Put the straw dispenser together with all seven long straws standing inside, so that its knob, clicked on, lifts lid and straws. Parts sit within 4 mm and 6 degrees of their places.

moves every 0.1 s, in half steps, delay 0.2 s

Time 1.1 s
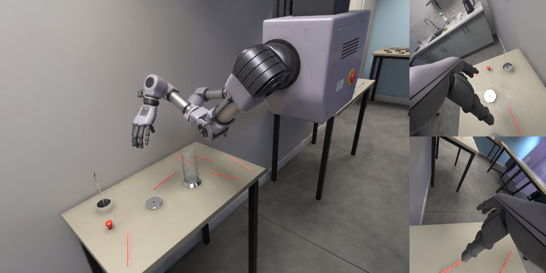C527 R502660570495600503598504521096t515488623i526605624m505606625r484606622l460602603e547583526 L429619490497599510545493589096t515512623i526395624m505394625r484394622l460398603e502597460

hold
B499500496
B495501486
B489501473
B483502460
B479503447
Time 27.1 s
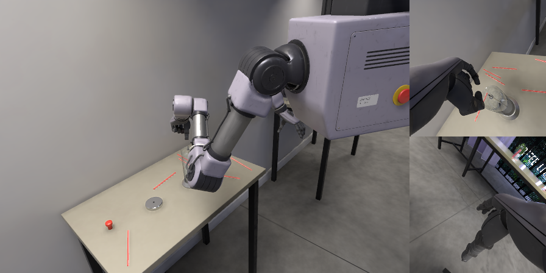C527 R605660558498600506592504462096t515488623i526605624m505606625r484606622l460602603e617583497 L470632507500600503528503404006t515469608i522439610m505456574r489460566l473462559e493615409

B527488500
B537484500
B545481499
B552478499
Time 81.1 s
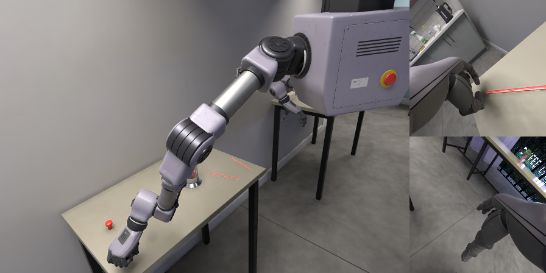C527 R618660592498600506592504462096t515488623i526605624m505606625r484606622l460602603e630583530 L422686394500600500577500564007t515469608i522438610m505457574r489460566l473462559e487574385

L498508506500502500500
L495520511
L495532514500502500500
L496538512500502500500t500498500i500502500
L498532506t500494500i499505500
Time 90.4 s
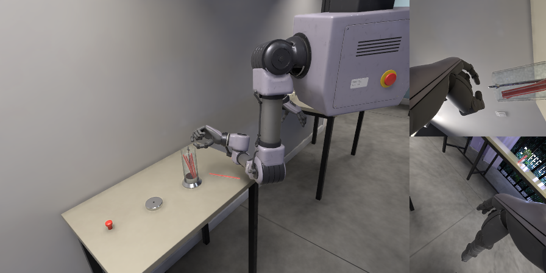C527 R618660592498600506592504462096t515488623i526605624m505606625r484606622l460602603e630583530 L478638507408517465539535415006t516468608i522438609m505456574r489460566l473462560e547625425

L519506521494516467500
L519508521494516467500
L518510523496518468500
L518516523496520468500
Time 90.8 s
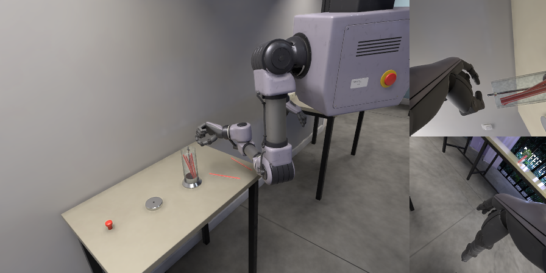C527 R618660592498600506592504462096t515488623i526605624m505606625r484606622l460602603e630583530 L482639511411535473536522409006t516468608i522438609m505456574r489460566l473462560e552625425

L519520525495520469500
L521524529495520469500
L523530531495522469500
L524534532495522469500
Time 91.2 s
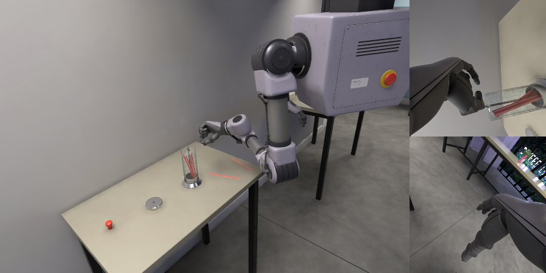C527 R618660592498600506592504462096t515488623i526605624m505606625r484606622l460602603e630583530 L487644518419557484526509404006t516468608i522438609m505456574r489460566l473462560e556625427

L527538534495522469500
L530540538495524469500
L534542539493524471500
L536542540493524471500
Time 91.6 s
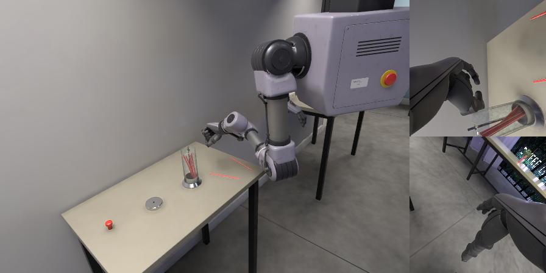C527 R618660592498600506592504462096t515488623i526605624m505606625r484606622l460602603e630583530 L492651524430571492513502401006t516468608i522438609m505456574r489460566l473462560e555625430

L537544541493526471500
L537546541492526473500
L540546540494526474500
L543544540495526472500
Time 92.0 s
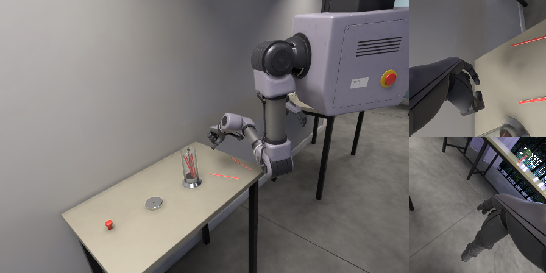C527 R618660592498600506592504462096t515488623i526605624m505606625r484606622l460602603e630583530 L500661533446584500494496400006t516468608i522438609m505456574r489460566l473462560e553625436

L543544540493526471500
L542544541493524471500
L540542540493522471500
L542542541493522468500
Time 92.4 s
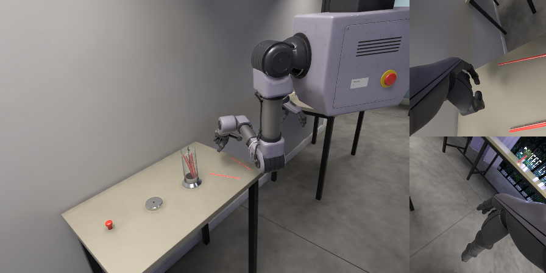C527 R618660592498600506592504462096t515488623i526605624m505606625r484606622l460602603e630583530 L510671542464593504473494404006t516468608i522438609m505456574r489460566l473462560e548625444

L537542541493520468500
L531536536494516474500
L527530531494514477500
L518518523495508482500
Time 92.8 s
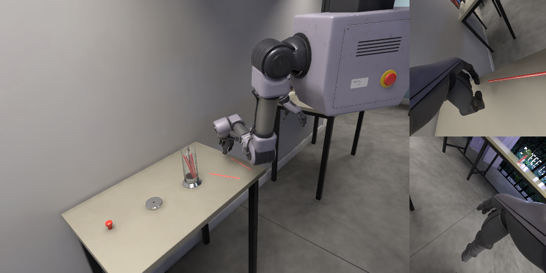C527 R618660592498600506592504462096t515488623i526605624m505606625r484606622l460602603e630583530 L519681551486599503457496410006t516468608i522438609m505456574r489460566l473462560e543624455

L508510513498504489500
hold
L502502501
hold
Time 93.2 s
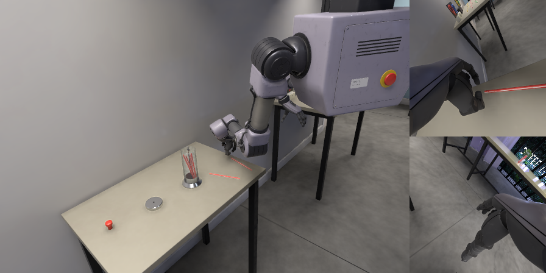C527 R618660592498600506592504462096t515488623i526605624m505606625r484606622l460602603e630583530 L524685556499600500450500413006t516468608i522438609m505456574r489460566l473462560e539621463

hold
hold
L503510495
L507522493
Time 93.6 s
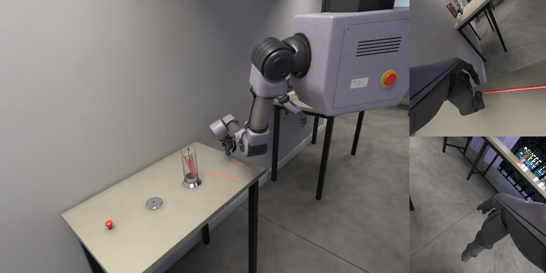C527 R618660592498600506592504462096t515488623i526605624m505606625r484606622l460602603e630583530 L524686556500600500450500413006t516468608i522438609m505456574r489460566l473462560e539621463

L507534493
L506538495t500498500i500502500
L502530497t500495500i500505500
L501520498
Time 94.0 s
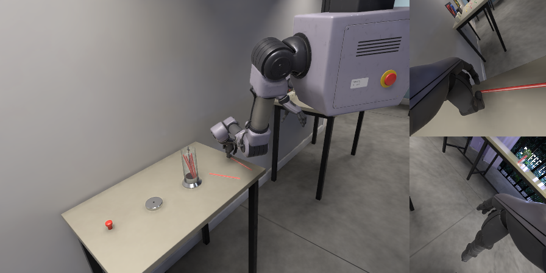C527 R618660592498600506592504462096t515488623i526605624m505606625r484606622l460602603e630583530 L525690555500600500450500413006t516468608i522438609m505456574r489460566l473462560e539621463

L500510500500500500500t500497501i500505500
Lt500498500i500504500
Li500504501
Lt500498500i500504500
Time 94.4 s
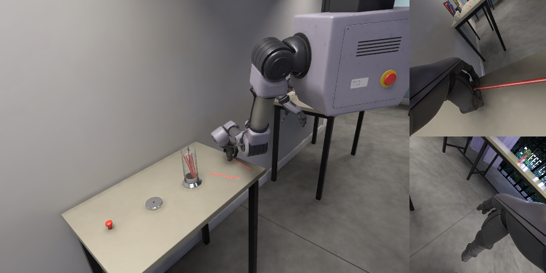C527 R618660592498600506592504462096t515488623i526605624m505606625r484606622l460602603e630583530 L526694555500600500450500413000t516464608i522444609m505456574r489460566l473462560e539621464

Lt500501500i500501500r500500499
L498504496t500499499i500501499m500500497r500500497l500500498
hold
Lt500497499i500503499m500500497r500500497l500500497
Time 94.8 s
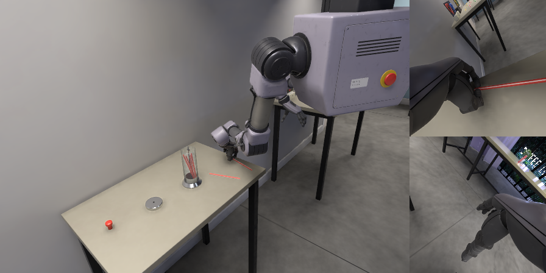C527 R618660592498600506592504462096t515488623i526605624m505606625r484606622l460602603e630583530 L526694555500600500450500413000t516464608i521446609m505456574r489460566l473462560e539621464

Lm500500497r500500497
Lm500500497l500500498
L500502497m500500497r500500497l500500498
L496494495m500500497r500499498
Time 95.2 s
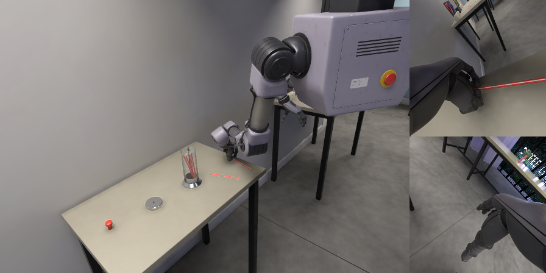C527 R618660592498600506592504462096t515488623i526605624m505606625r484606622l460602603e630583530 L526694555500600500450500413000t515463607i521447609m505456570r489460562l473462556e539621464

L494480491500498503500
L486458485505496511500t501497499r500499499l500499499
L479442478507494517500
L469430468508490523500
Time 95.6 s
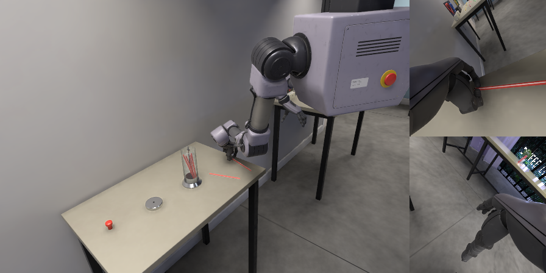C527 R618660592498600506592504462096t515488623i526605624m505606625r484606622l460602603e630583530 L525693554499600500451500413000t515463608i521447609m505456567r488459559l473462555e539621463

L459418461511486530500
L455416456514484532500
L455416456514484532500
L454418458515482530500
